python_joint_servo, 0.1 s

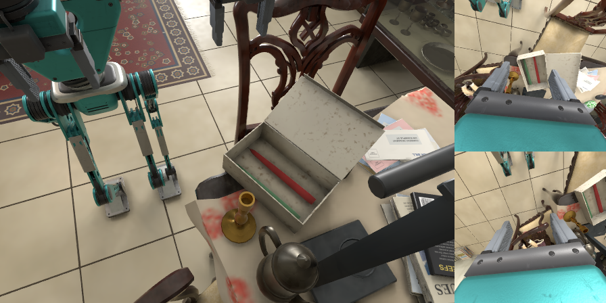R joints 122 12 -88 94 -58 93 -92, 350 30 344, 1 4 -100, 6 100 4, 78. L joints 8 121 16 119 128 -94 33, 304 343 341, 1 1 -100, -2 100 1, 81. Torso joints 145. Camera 724 136 662, -47 24 -85, 36 93 6
right.servo_j([2.123, 0.204, -1.530, 1.645, -1.020, 1.632, -1.602])
right.gripper.move(0.078)
left.servo_j([0.145, 2.107, 0.272, 2.071, 2.226, -1.646, 0.579])
left.gripper.move(0.081)
torso.move(0.145)

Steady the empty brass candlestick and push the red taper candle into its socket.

right.servo_j([2.080, 0.237, -1.562, 1.687, -1.089, 1.474, -1.430])
right.gripper.move(0.058)
left.servo_j([0.091, 2.079, 0.222, 2.084, 2.122, -1.544, 0.628])
left.gripper.move(0.047)
